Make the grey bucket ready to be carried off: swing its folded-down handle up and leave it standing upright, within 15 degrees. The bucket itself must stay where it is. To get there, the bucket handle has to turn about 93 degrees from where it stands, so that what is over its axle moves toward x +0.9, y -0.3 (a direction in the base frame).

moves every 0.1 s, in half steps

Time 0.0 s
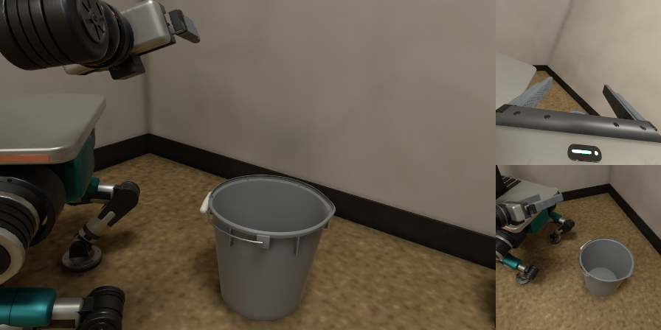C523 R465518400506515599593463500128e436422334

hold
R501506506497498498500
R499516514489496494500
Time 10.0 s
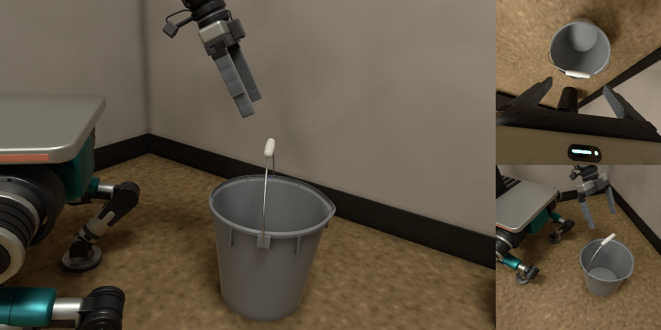C523 R507547433547588494513500599128e460409394

R490464500
hold
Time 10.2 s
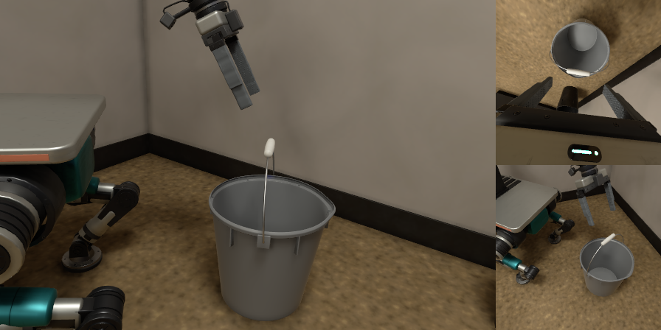C523 R506543433547588494513500599128e459405393

hold
hold
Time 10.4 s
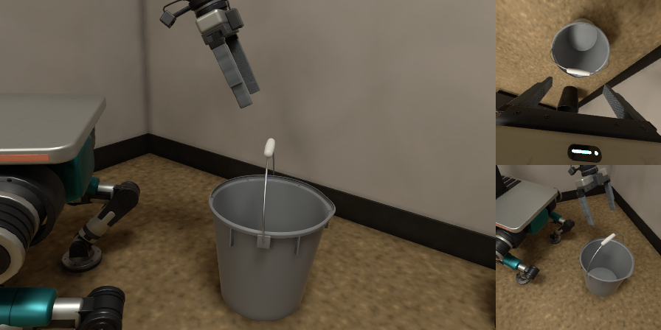C523 R506543433547588494513500599128e459405393

hold
hold
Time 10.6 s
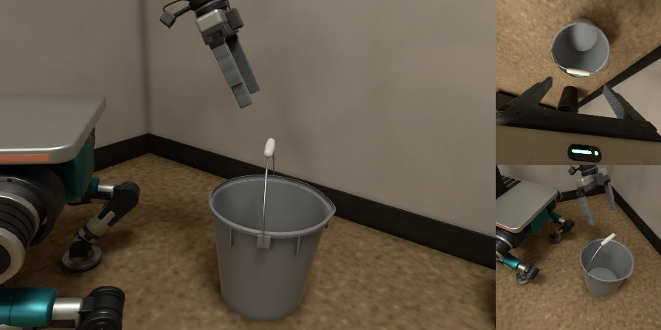C523 R506543433547588494513500599128e459405393

hold
hold
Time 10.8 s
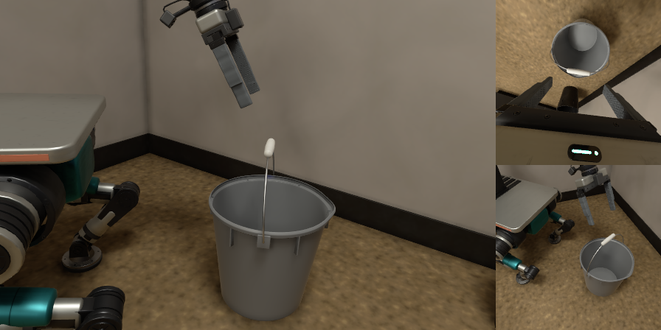C523 R506543433547588494513500599128e459405393

hold
hold
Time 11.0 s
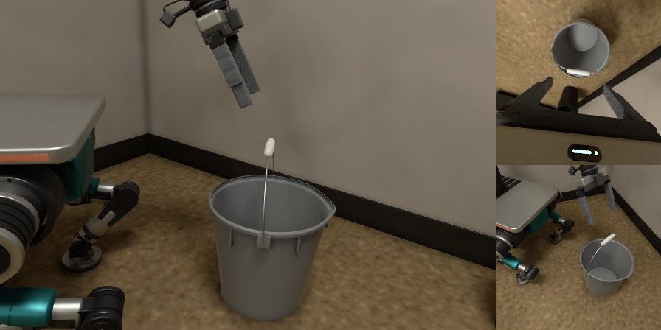C523 R506543433547588494513500599128e459405393

done
